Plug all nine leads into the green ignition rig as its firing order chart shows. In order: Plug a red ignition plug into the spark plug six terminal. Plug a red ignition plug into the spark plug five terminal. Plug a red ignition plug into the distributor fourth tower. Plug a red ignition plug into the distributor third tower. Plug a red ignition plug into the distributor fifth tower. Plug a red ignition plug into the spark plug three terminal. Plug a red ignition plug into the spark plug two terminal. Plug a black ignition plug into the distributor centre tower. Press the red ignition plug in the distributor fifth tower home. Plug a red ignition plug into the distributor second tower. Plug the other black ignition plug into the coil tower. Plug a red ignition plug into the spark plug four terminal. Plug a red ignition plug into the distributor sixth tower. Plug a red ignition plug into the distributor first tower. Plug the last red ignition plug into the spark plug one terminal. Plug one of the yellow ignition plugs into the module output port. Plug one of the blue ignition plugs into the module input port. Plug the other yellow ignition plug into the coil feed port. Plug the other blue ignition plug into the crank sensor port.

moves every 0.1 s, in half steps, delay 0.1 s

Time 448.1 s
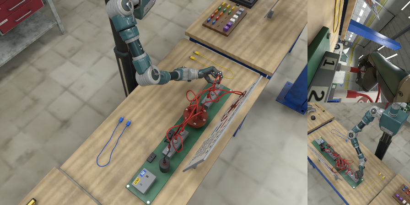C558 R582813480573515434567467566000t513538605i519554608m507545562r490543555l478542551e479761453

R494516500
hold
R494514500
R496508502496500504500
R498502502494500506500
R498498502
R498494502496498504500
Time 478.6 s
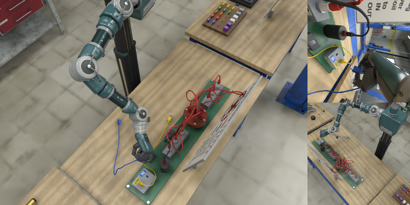C558 R468801355447556436579505439006t518532607i519560609m506545562r490543556l478541551e423712423

R524556467475500511500
R519560479482500507500
R510552492490498504500
R504540500496498500500
R500526502t501515492i503482488
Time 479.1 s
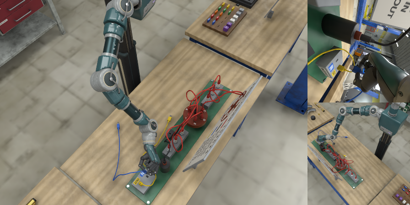C558 R473815348443540428579501439006t518532607i519560609m506545562r490543556l478541551e437728424

R500514502t500510495i502486491m500501500l500501500
Rt500506497i502490494r500500499e512504499
R498502504i501490494
hold
hold
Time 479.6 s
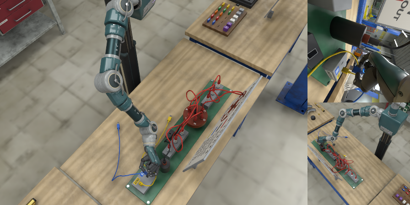C558 R473818348444541428579500439006t518532606i520560609m506546562r490543555l478542551e439729424

hold
hold
hold
R500500502500500502500
R500514502500500508500
R500530502503500512500
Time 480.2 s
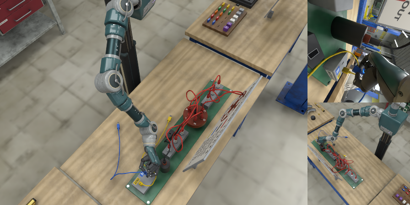C558 R473819348443539428579502439006t518532607i518560608m506546562r490543555l478542551e440730425

R500530502502500508500
R500518502
R500510502
R500506504
R498504504
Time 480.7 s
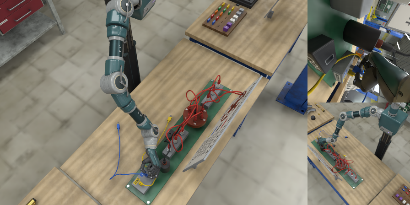C558 R473825348441538428579506439006t518532607i518560608m506546562r490543555l478542551e444735426

R498504502
R500504502
Rt499507497i502489493r500500501
hold
Rt500509496i503487492
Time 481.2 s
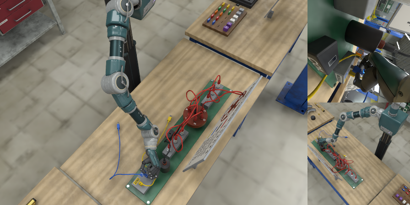C558 R473826347441538428579506439006t518532607i518560608m506546562r490543556l478542551e444736427

Rt500512494i503485490l501499500
R500502506504500494500t500514493i503483489
R500506510507500486500t500515492i502482487
R497512512507500482500t501516492i501481486
R497516512503500482500
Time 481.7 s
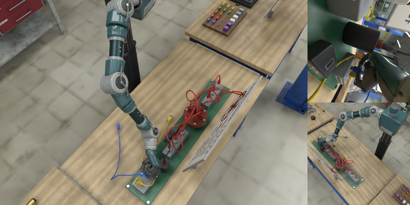C558 R473827348445545430579501438006t516532606i519561609m506546562r490543556l478542551e443735426

R498518508499500488500t503516492
R498520508498500492500
R498522508498500494500
R498518508498500494500
hold
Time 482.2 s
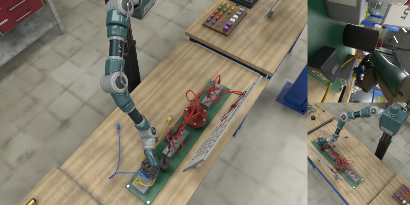C558 R473829348448548429578492438006t514532606i518561608m506546562r490543556l478541551e443738428

hold
hold
R500512506502500508500
R504514504505500512500
Rt505517490i504481488
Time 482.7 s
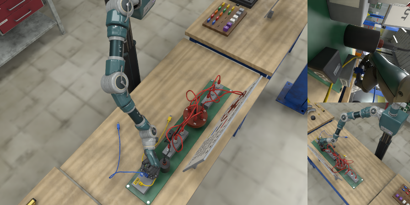C558 R473829348447547429578494437006t515532606i518561608m506546562r490543556l478541551e444738428

R504514504502500506500
R502514506500500506500
R502514506
R504514506
R506514506501500512500
